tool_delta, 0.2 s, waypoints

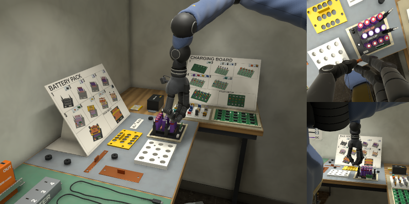R 97 403 895, -1 100 3, 71 -2 71, 0, tips 0 -13 175, 15 18 179, -15 -1 173. Base. Camera 1320, 0 35 94, 100 -1 0

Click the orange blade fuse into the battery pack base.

R498523518494501501500t500515494i500477490m500495497 B500500500
